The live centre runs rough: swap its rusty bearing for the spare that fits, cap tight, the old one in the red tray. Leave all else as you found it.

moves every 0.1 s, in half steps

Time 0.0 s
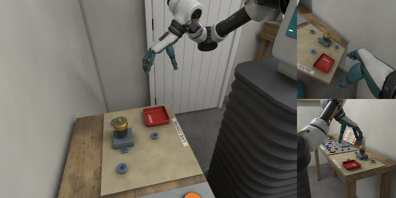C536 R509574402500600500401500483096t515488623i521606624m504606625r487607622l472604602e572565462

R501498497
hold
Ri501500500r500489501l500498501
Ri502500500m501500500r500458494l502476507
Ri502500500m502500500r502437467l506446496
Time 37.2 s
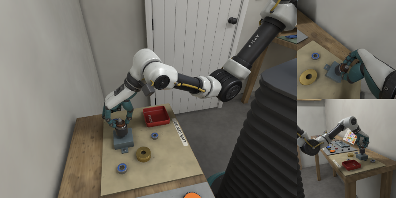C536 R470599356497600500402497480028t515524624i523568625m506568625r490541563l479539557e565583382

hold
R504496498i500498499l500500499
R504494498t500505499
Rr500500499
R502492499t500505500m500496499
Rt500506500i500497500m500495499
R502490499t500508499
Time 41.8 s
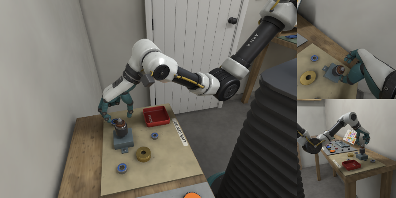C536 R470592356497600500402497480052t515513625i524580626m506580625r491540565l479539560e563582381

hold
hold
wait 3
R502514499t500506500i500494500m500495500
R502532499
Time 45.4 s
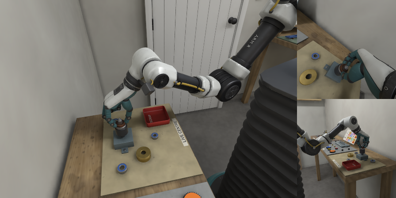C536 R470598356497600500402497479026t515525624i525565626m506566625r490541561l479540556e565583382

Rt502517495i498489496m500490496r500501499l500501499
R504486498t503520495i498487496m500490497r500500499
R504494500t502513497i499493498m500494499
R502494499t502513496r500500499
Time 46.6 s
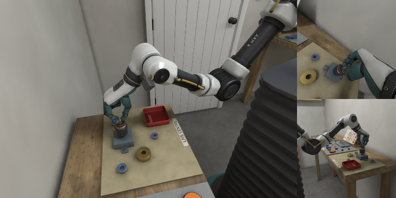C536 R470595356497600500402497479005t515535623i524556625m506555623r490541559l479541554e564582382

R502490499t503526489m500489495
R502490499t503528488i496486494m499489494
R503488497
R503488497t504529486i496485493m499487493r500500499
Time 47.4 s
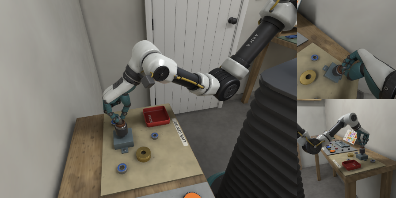C536 R470593356497600500402497479001t515537623i525556626m504550621r490542557l478541552e563582381

R501488497t505534483i494479491m501491496
Rt504526487i496486494m501496499
Rt503517492i496491496m501499501
Rt502513495i497491497m500499501
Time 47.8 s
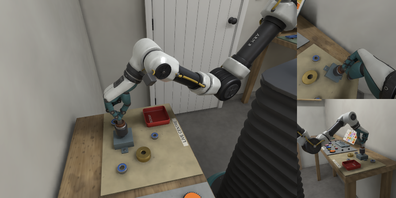C536 R471592355497600499402497479000t515546620i522550624m505545619r489543557l478542552e563582381

Rt500497502i501501500m501508505r501497509l501498508
Rt500499502i499500500r501497508l501498507
R501500497500500500500r500499505l501499504
hold
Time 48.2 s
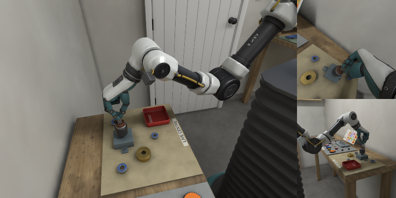C536 R470591356497600499402496479000t517543623i523551625m506550622r490540564l479539558e562582381

Rt499502499i500498499m500502501r500501499l500500499
Rr500500499
R501496497t499503499
hold
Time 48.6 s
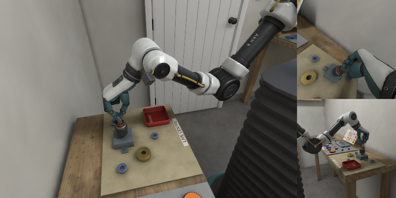C536 R470591355497600499402497479000t516542623i524551625m505550623r490541563l479539557e562582381

R502496499
hold
hold
R502502499t499500500i499500500m501503502
R501504502t499489502i502512502m501514503r500500501l500500501
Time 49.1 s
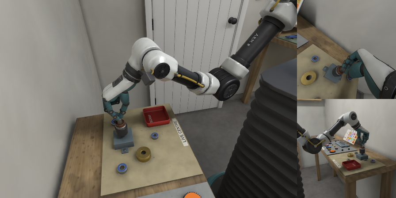C536 R470591355497600499402497479000t516541623i523552625m506551623r490540563l479539557e562582381

R501504502t499476501i502523501m501526503r500500502l500500502
Rt499474501i500522500m500526501r500500502
Ri499518499r500500502
hold
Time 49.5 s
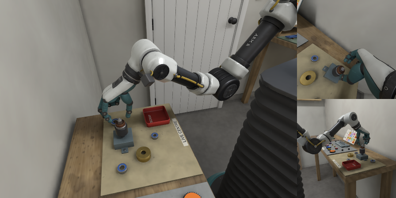C536 R470592356497600499402497479049t515515625i524578626m506580625r490540566l478539559e562582381

hold
hold
R502494499
R502492499
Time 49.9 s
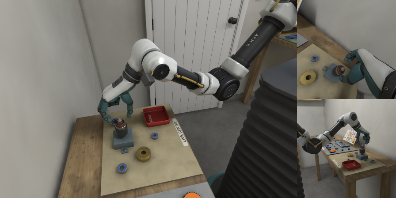C536 R470592356497600499402497479052t515513625i524581625m506581625r490540566l478539559e562582381

hold
R504494498
R504494498
hold
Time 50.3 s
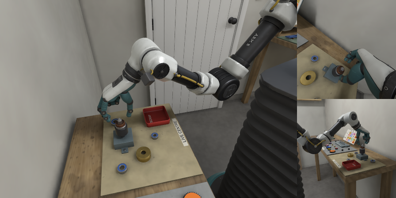C536 R470591356497600499402497479052t515513625i524581625m506581625r490540566l478539559e562582381

hold
hold
R502514499t500506500i500495500m500495500
R503532501
R504540500t500506500i500495500m500495500
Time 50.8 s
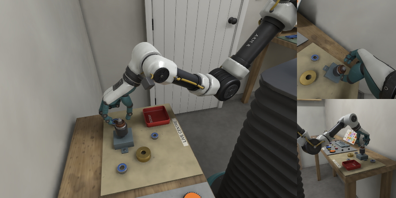C536 R470596356497600499402497479043t515518625i524576625m506576625r490540566l478539559e563582382

R504530500t500505500i500495500m500495500
R504516498t500505500i500495500m500495500
R502504499t500505500i500495500m500495500
Rt500505500i500495500m500495500
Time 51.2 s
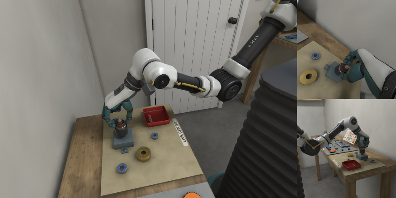C536 R470599356497600499402497479033t515523625i524570625m506570625r490540566l478539559e565583382

Rt500500499i500495500m500495500
Ri500495500m500495500
Rt500503500i500499500m500499500
Rt501511498i499498499m500498498r500500499l501500499
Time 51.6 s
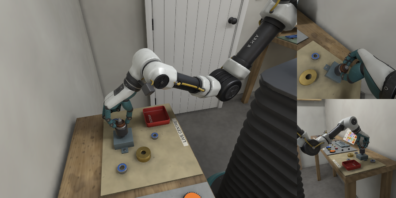C536 R470599356497600499402497479030t515522625i524567626m506567626r490540566l478539559e565583382

Rr500500498
Rt501510498i499497499m500497499l500500498
Ri500496499m500496499r500500498
Rt501508499i500495499m500495499
Rt501510498m500494498r500501498l500500499
hold
Rt502512497i499494499m500494498l501500499
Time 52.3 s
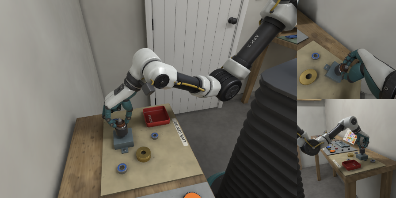C536 R470599356497600499402497479026t515526624i524567625m506567625r490541562l479540556e565583382

Rt502513497m500493498r500500499
Rt502514496i499493498
Rt502516496m499492497l500500499
R504498498500502500500
Rt502518496i498492498m500490497r500500499l500501499
R502496499
Rt503519495i498490498m500489496
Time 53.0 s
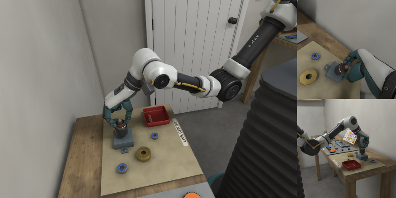C536 R470599356497600499402497480025t514526624i524566626m506567626r490541560l479540555e565583382

Rt503520494i498489497r500501499l500500499
Rt503522494m499488495
R504494498t503523493i498489496
Rt504524492i498488496m500487494r499500499
R502492499
R502490499t505526491i498487496m500486494l500501499
hold
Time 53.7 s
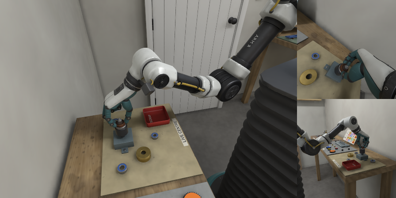C536 R470599356498600499402497480025t514527624i524566625m506567626r490542559l478541554e565583382

R502488499t504528490i498486495m500485493r500501499
R502486499
R502484499t505529489i498485495m500483492r500500499l501500499
R504482498t505531488m499483492r500500499
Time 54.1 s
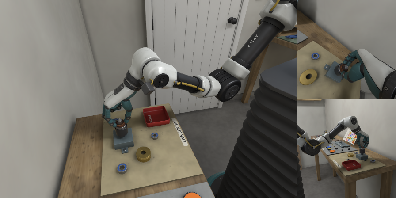C536 R470598356498600499402498480025t514527624i524566625m507567626r490542558l478541553e565583382

R504482498
R504488498t504533487i497483495
R502494499
R502494499t504534486i497482494m500485494r500501499l500500499
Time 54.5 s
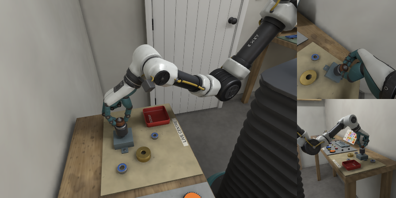C536 R470596356497600499402497480023t515527624i524566625m505565624r490542558l479541552e564583382

R502494499t504535485i498481493m500484493
R504492498t504536484
R504490498
hold
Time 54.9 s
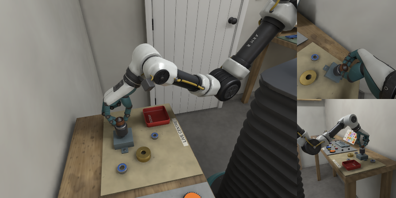C536 R470595356497600499402497480023t515528624i525566625m506565624r490543557l478541551e564583382

R502492499
R502492499
R502490499
R504490498
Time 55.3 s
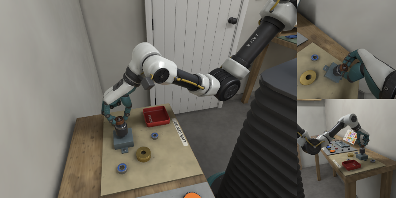C536 R470595356497600499402497480023t515528624i525566625m506565624r490543557l478541551e563582382

R502490499
R502490499
R502490499
R504490498t504536484i496480492r500500499l500501499
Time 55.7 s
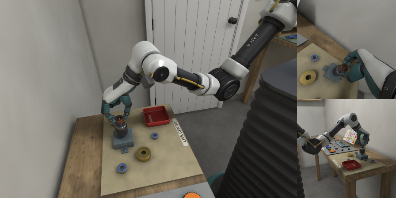C536 R470594356497600499402497480023t515528624i525566625m506565624r490543557l478541551e563582382

R504490498
R504490498
R502490499
hold
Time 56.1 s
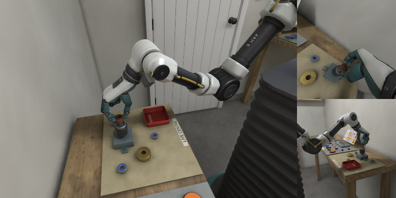C536 R470592356497600499402497480023t515528624i525566625m506565624r490543556l478542551e563582381

hold
hold
R505480502
R512468508
R537472527501498502500
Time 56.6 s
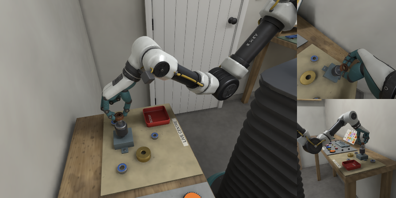C536 R470590356497600499402497480023t515528624i525566625m506565624r490543556l478542551e562581382

R563494551502496499500
R579520567502494499500
R584538574500492500500
R582556570500492500500
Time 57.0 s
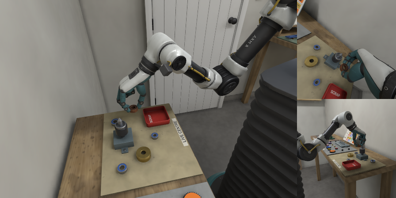C536 R484593368497600500403497477023t515528624i525566625m506565624r490543556l478542551e572587399

R578562566499492498500
R576566560499492498500
R569560554499492498500
R552546542
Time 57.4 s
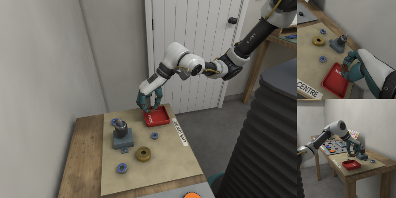C536 R498605381497600499404497471023t515528624i525566625m506565624r490543556l478542551e588585427

R535530528500498500500
R517514512
hold
hold
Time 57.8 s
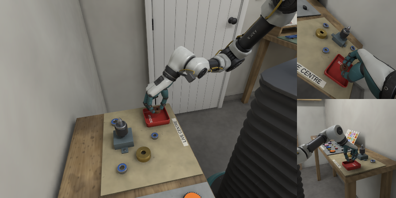C536 R503610385497600499405497470023t515528624i525566625m506565624r490543556l478542551e593581436

hold
R501498497
R501506497
R501518497
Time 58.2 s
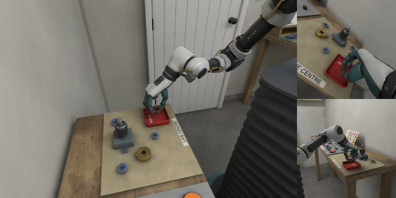C536 R503610385497600499405497470023t515528624i525566625m506565624r490543556l478542551e593582435

R501528497
R502532499
R499528498
R499522498
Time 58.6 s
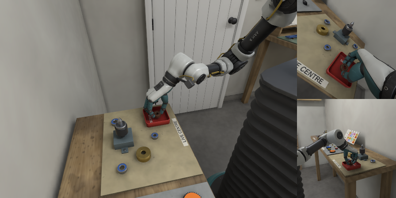C536 R503616385497600499405497470023t515528624i525566625m506565624r490543556l478542551e596584432

R501512497
hold
hold
R499498498
Ri496479492m500485494
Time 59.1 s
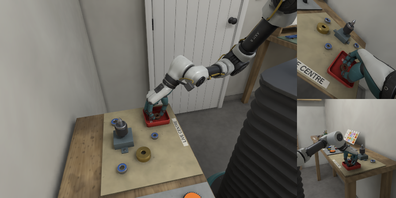C536 R503618385497600499405497470023t515528624i525566625m506565624r490543556l478542551e596585431

Rt503528490i496484495m500488496
Rt501510498i499494499m500496499
Rt500499500i500501500m500501500
Rt500497500i501503500m500503500
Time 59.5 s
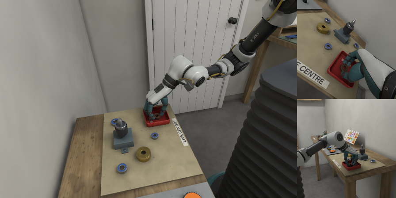C536 R503618385497600499405497470026t515526625i525567626m506566625r490543556l478542551e596585431

R501494497t500496499i500505499m500505499
R501478497t500494500i499507500m500507500r500498503l501498503
R498456496i499504500m500505500r500497504l500499503
R491428489500502500500t500498500m500502501r500500505l501498506
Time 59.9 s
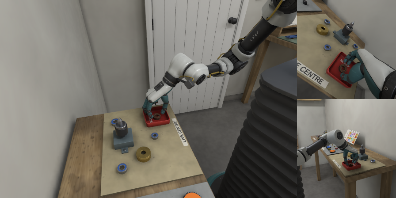C536 R503615385497600499405497470038t514520624i524573625m506573625r490541559l478541553e595583433

R479404479500504500500r500499503l500499504
R469390470500506500500i500499500r500500502
R461390463500506500500r500500502l500500502
R449402451500506500500r500501503
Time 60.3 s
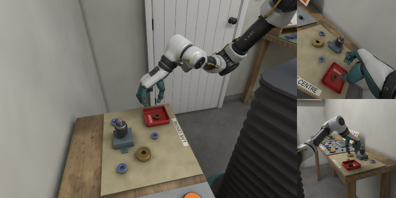C536 R497595381497600499404497474038t515520624i524573625m506573625r490541562l478540557e582583427

R435420439502506499500r500500502l501500502
R423452427502506499500r500500502
R415484420t500501500
R418512421500504500500r500499501l500500501
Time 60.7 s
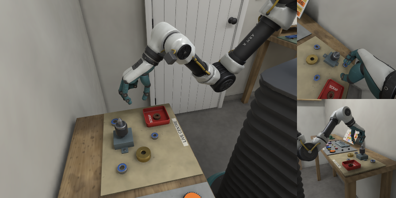C536 R483585368498600499403498477038t515520624i524573625m506573625r490541565l479539559e567585397

R424526429501504502500r500499501
R444530449501504502500
R465524467
R484514485
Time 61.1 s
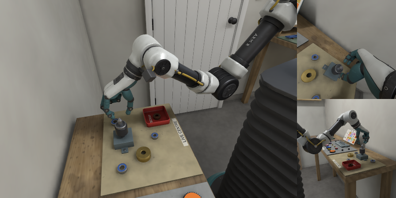C536 R471590356498600500402498479037t515521624i524573625m506573625r490540566l479539560e562581382

hold
hold
hold
hold
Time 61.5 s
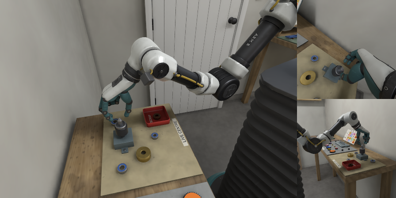C536 R470591356497600500402497479037t515521624i524573625m506573625r490540566l479539560e562581381

R502512499t500504500i500495500m500495500
R502524499
R504528498t500504500i500495500m500495500
R504522498t500503500i500495500m500495500
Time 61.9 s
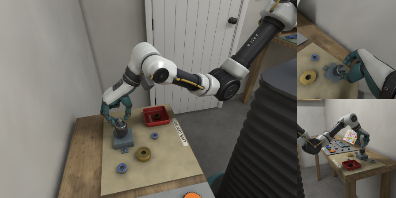C536 R470595356497600500402497479028t515525624i524568625m506568625r490540566l479539560e563582381

Rt500503500i500495500m500495500
Rt500503500i500495500m500495500
R502496499t500504500i500495500m500495500
Rt500504500i500495500m500495500
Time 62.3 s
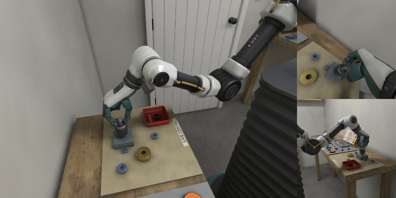C536 R470597356497600500402497479018t515528624i524561625m506562625r490540566l479539560e564583382

Rt500504500i500495500m500495500
Rt500504500i500495500m500495500
Rt500504500i500495500m500495500
Rt500499500i499494500m500495500
